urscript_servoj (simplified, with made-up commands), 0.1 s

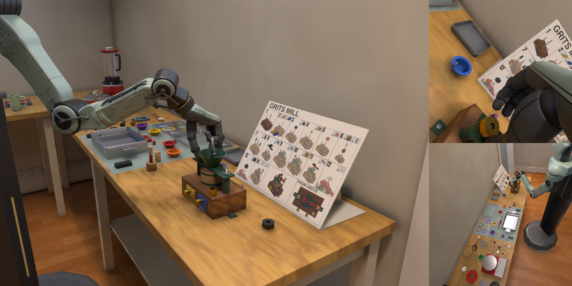R joints 90 27 89 24 -86 -54, 162 -637 923, -12 -17 -98, 82 -58 0, 40, tips 17 24 149, 31 83 149, 8 84 150, -13 49 80. Torso joints 661. Base. Camera -872 -937 1327, 91 24 -33, 25 -97 0
servoj([1.5748, 0.4779, 1.5610, 0.4119, -1.4956, -0.9471])
rq_move(166)
set_thumb([0.017, 0.024, 0.149])
set_index([0.031, 0.083, 0.149])
set_middle([0.008, 0.084, 0.150])
set_ring([-0.013, 0.049, 0.080])
set_torso([0.661])
set_base([0.000, 0.000, 0.0000])

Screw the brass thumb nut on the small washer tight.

servoj([1.5705, 0.4621, 1.5888, 0.4092, -1.5077, -0.9380])
rq_move(177)
set_thumb([0.020, 0.030, 0.149])
set_index([0.031, 0.083, 0.150])
set_ring([-0.013, 0.049, 0.079])
set_base([0.000, 0.000, -0.0003])
